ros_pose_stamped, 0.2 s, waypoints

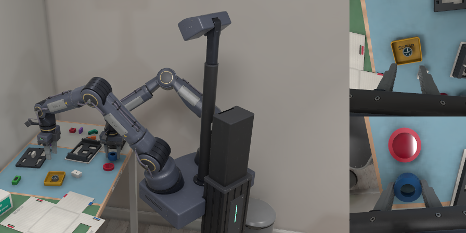R 444 165 29, 0 0 -100, 75 66 0, 47. L 463 461 143, 0 0 -100, 58 -82 0, 40. Base. Camera -995 1023 1089, 67 -59 -45, -65 -76 3
right_pose: {position: {x: 0.4436, y: 0.1645, z: 0.0293}, orientation: {x: -0.411, y: -0.912, z: -0.002, w: 0.000}}
right_gripper: {position: 0.0466}
left_pose: {position: {x: 0.4630, y: 0.4615, z: 0.1433}, orientation: {x: 0.953, y: 0.302, z: 0.001, w: 0.001}}
left_gripper: {position: 0.0401}
base: {forward: 0.0000, left: 0.0000, turn_left: 0.000}

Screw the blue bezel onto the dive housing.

right_pose: {position: {x: 0.4445, y: 0.1643, z: 0.0667}, orientation: {x: -0.340, y: -0.940, z: -0.001, w: 0.001}}
right_gripper: {position: 0.0349}
left_pose: {position: {x: 0.4626, y: 0.4614, z: 0.1435}, orientation: {x: 0.953, y: 0.302, z: 0.001, w: 0.001}}
